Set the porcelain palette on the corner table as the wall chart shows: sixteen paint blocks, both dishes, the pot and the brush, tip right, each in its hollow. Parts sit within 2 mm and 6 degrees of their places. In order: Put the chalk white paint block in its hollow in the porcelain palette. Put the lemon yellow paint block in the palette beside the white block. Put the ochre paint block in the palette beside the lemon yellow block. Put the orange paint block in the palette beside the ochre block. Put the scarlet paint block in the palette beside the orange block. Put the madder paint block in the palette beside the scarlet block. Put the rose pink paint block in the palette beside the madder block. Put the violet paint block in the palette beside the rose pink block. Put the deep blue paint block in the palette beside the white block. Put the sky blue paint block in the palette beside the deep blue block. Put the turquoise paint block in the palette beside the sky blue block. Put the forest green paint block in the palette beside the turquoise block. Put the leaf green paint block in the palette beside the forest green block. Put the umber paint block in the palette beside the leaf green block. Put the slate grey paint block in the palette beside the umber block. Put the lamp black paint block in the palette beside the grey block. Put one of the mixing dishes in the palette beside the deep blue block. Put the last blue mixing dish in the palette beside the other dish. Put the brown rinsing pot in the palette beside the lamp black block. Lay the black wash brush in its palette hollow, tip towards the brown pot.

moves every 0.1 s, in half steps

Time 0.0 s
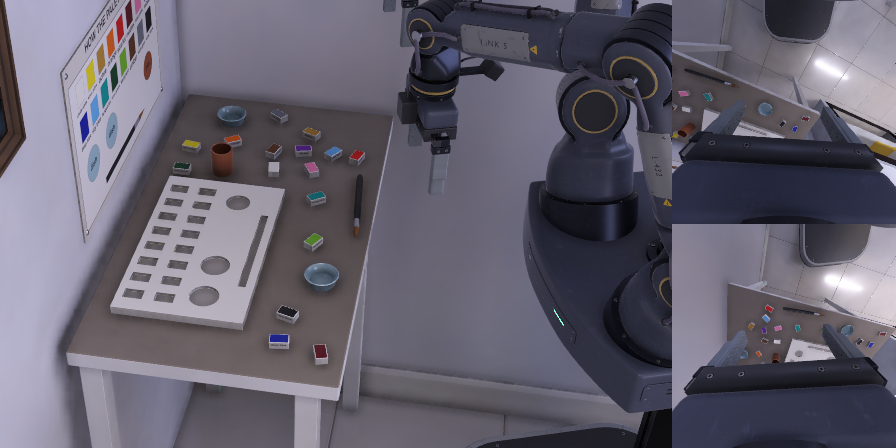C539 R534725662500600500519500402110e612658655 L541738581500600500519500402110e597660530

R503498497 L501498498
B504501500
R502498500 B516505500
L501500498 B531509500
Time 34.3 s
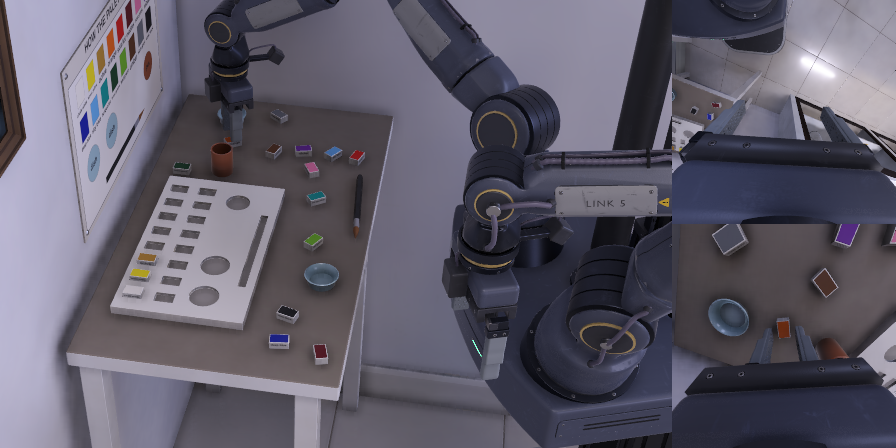C539 R462798686500600500541500409032e526699663 L550738492500600500519500402110e626666478

R504526499
R504514499500500502468
R502504500
R502500500
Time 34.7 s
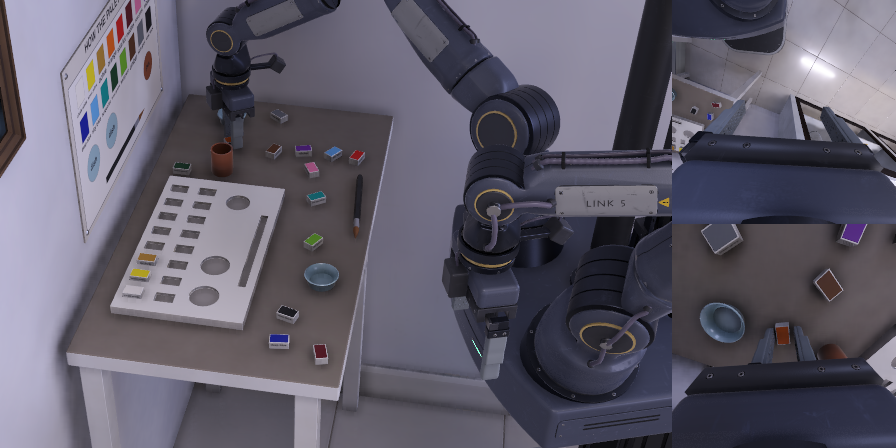C539 R462801686500600500541500409021e525700664 L550738492500600500519500402110e626666477

hold
hold
hold
R502496500
R502486500
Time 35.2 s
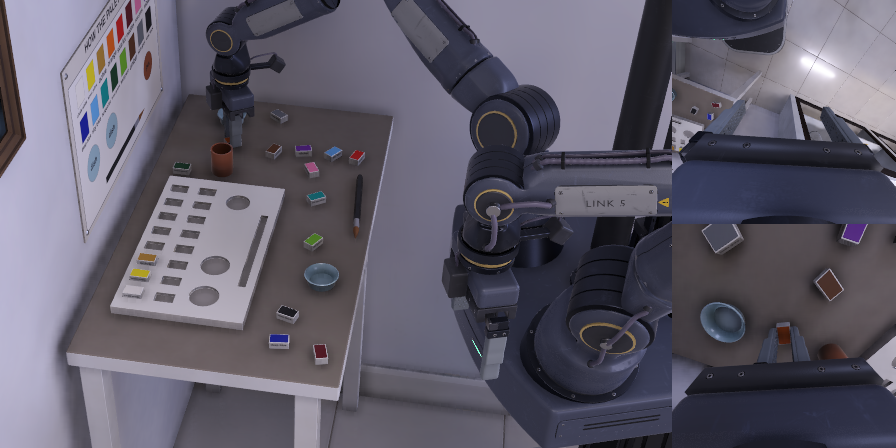C539 R462801686500600500541500409018e525700664 L550738492500600500519500402110e626666478

R501470498500502500500
R499448486500506500500
R493432471500512500500
R480432437500516500500
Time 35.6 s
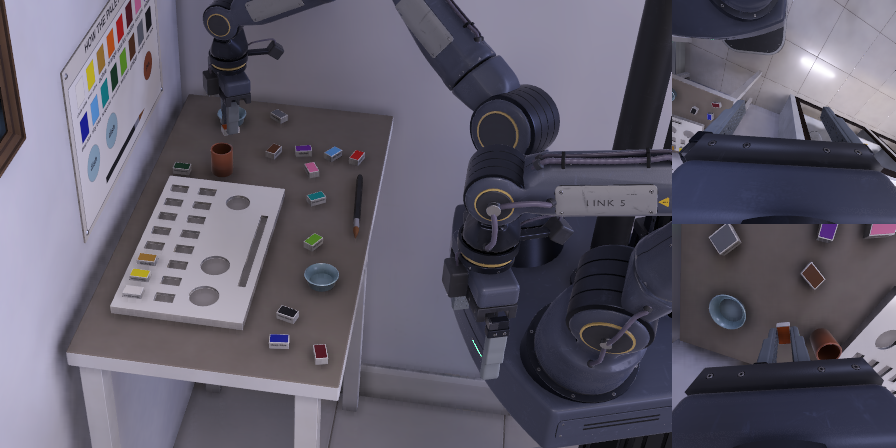C539 R461790682500600500535500406018e527695661 L550738492500600500519500402110e626666478

R469444407500520500500
R463460385500522498500
R463474382500522500500
R462486378500520500500
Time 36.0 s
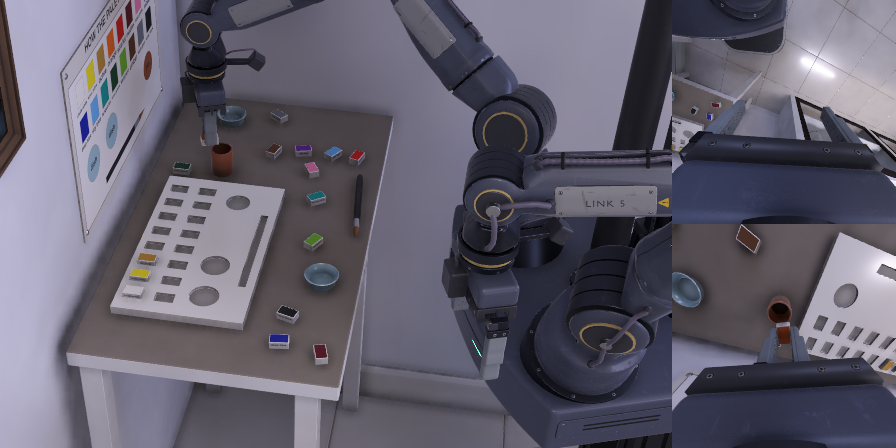C539 R453783659500600500521500402018e523689651 L550738492500600500519500402110e626666478

R460494378500520500500
R459498376502520501500
R459500376507522504500e464504439
R462502378510522506500
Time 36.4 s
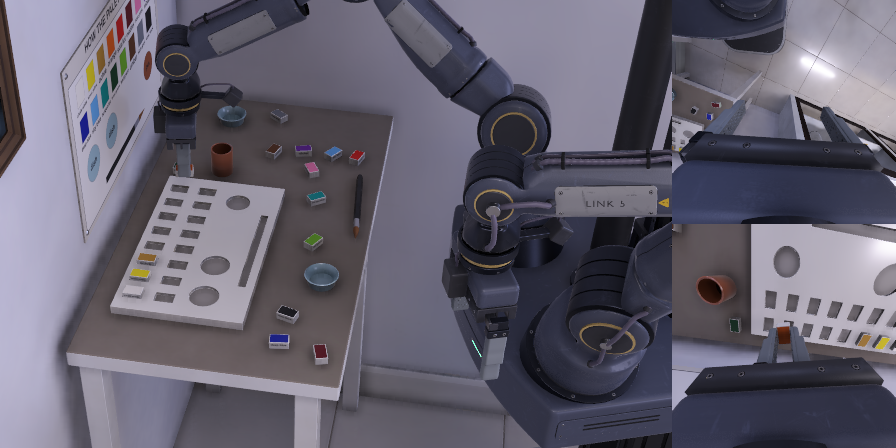C539 R445783634499600504506504400018e516689640 L550738492500600500519500402110e626666477

R461510376510522508500
R461524384510520508500
R465536391510520508500
R474542420508518508500
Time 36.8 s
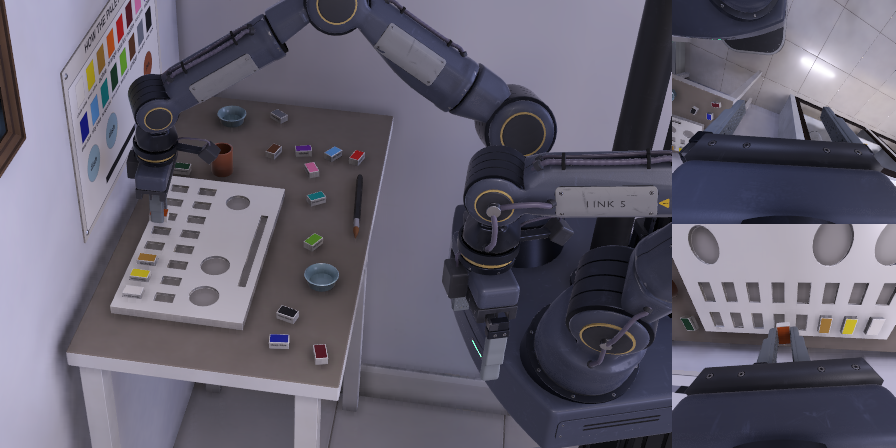C539 R437789610495599512491511401018e507693623 L550738492500600500519500402110e626666477

R487540454508516508500
R496530484505510505500
R499518496505504503500
R500506502502502501500
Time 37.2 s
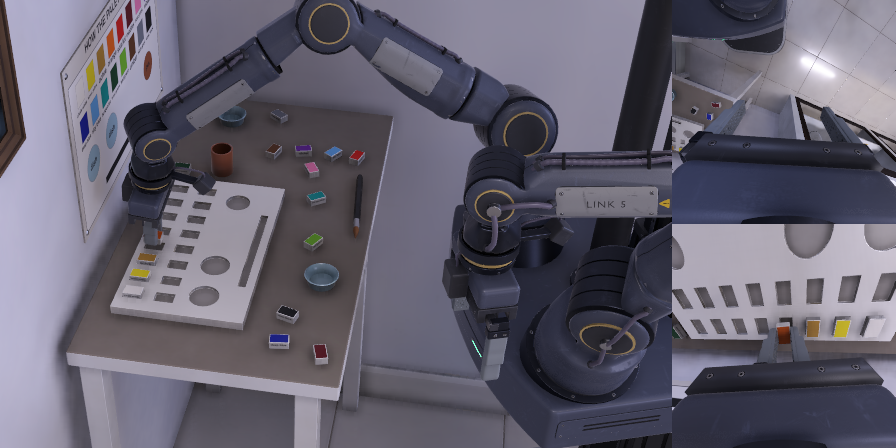C539 R435795607493598516484515402018e504697616 L550738492500600500519500402110e626666477

hold
hold
R502506500500500500504
R502514500
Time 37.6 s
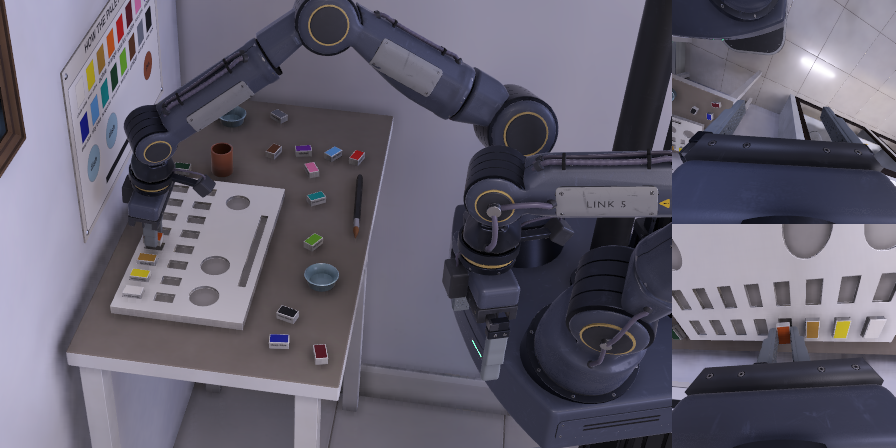C539 R435796606493598516484515402018e504697616 L550738492500600500519500402110e626666477

R503514497
R505506497496500499500
R507502496488500495500
R504502499479500491500
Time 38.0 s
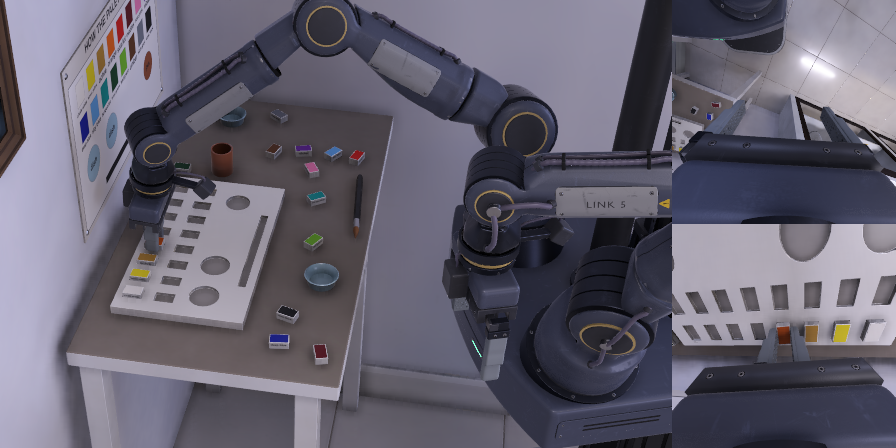C539 R436797606495599511484510402018e504698617 L550738492500600500519500402110e626666477

R502506500477500491500
R502508501482500492514
R502504501488500495500
hold
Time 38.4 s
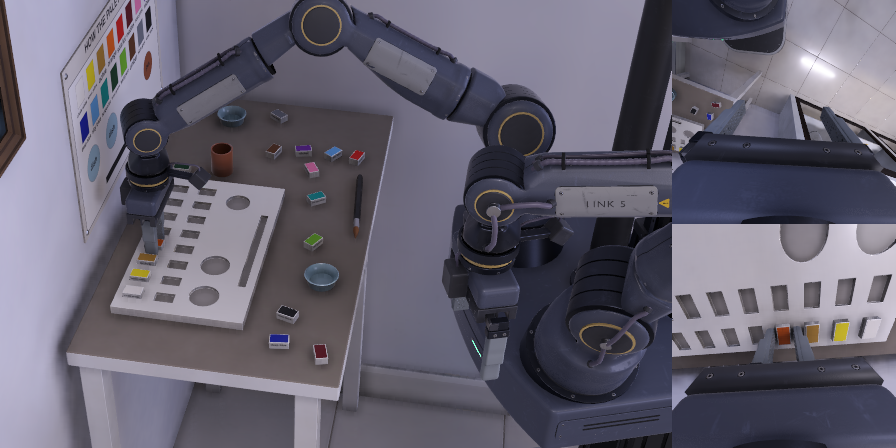C539 R436799606500600500484500401032e502702623 L550738492500600500519500402110e626666477

R500498500
hold
hold
R502498501
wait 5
R500500502
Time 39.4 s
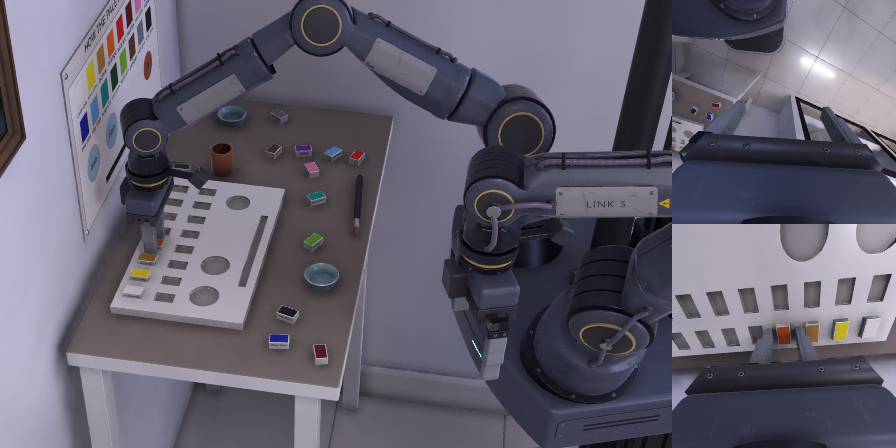C539 R436799606500600500484500401032e502702623 L550738492500600500519500402110e626666477

hold
hold
hold
R502486500
R507472502500498500500
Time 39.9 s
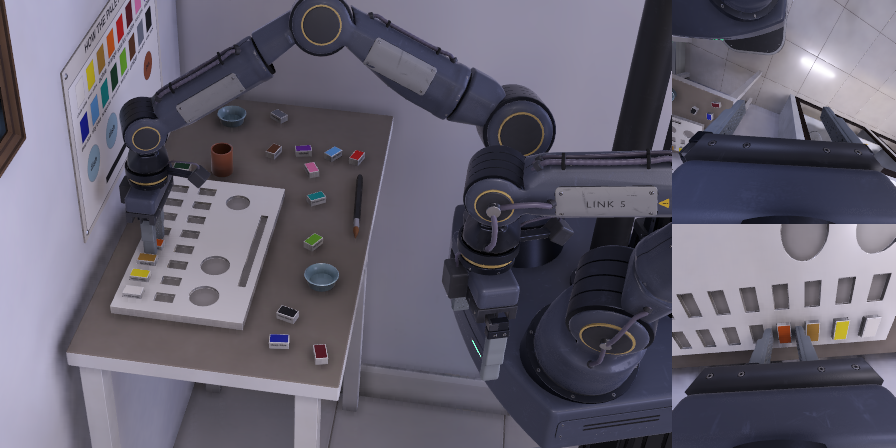C539 R436798606500600500484500401032e503702623 L550738492500600500519500402110e626666477

R522464515500488500500
R544466535500476500500
R570476559500468500500
R593488576500462500500
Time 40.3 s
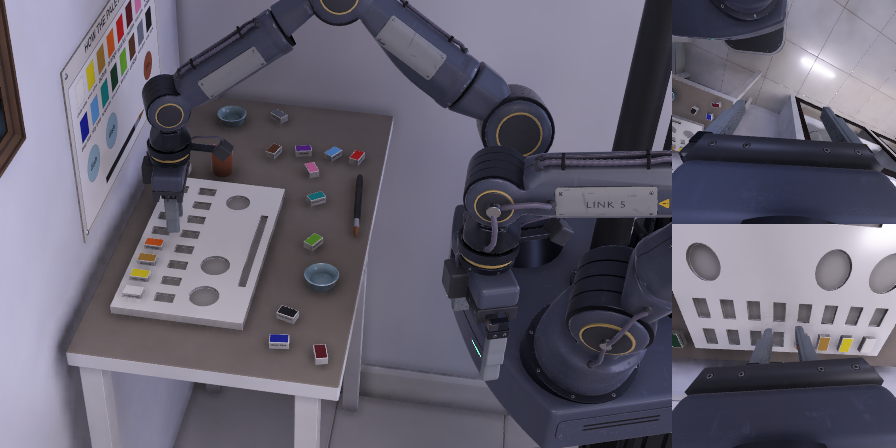C539 R446792615500600500502500400032e509693629 L550738492500600500519500402110e626666477

R605496583500460500500e567446572
R607498585500458500500
R605498585500458500500
R608498587500458500500
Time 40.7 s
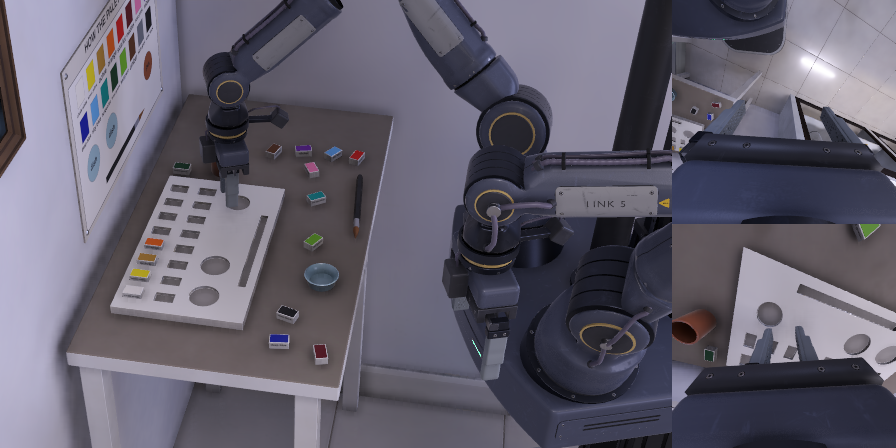C539 R468792632499600500532500405032e524682643 L550738492500600500519500402110e626666478

R608500587500458498500
R605500583500460498500
R608500587500458500500
R605498583500460500500
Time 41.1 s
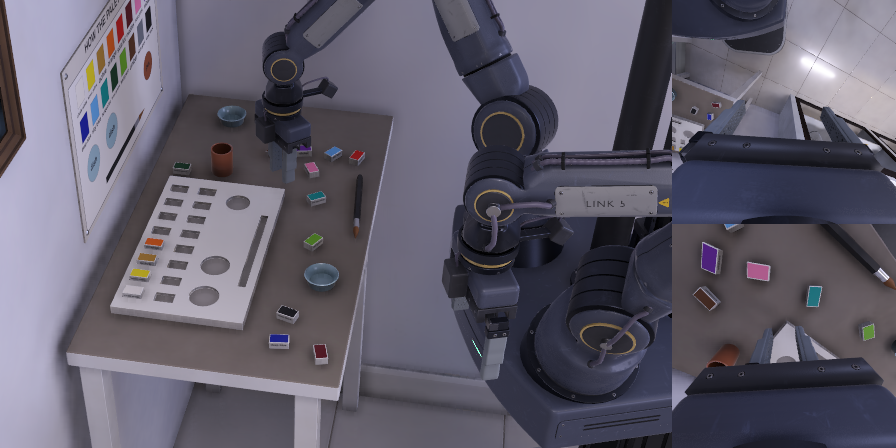C539 R490792650499600499558500419032e540675652 L550738492500600500519500402110e626666478

R607498585502458500500
R605498583502460500500
R607502585500458500500
R603506582500458498500
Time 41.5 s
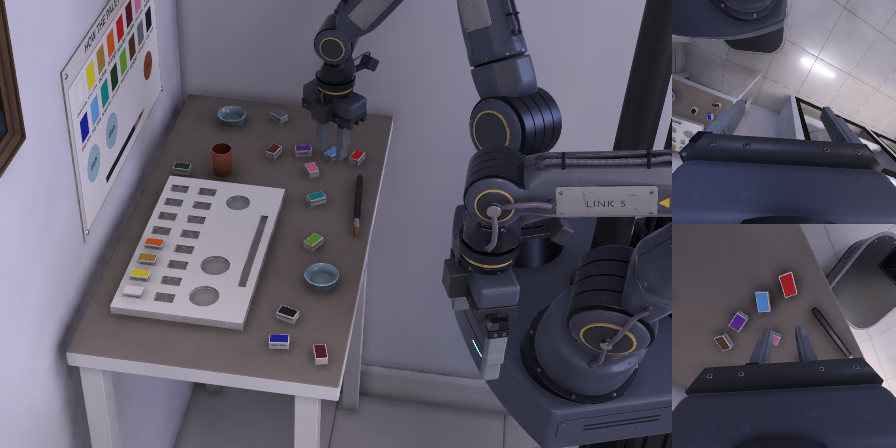C539 R512792668499600499579500439032e555671655 L550738492500600500519500402110e626666478

R579514561501464498500
R551518541502470500500
R526516520500480500500
R510512508500490500500
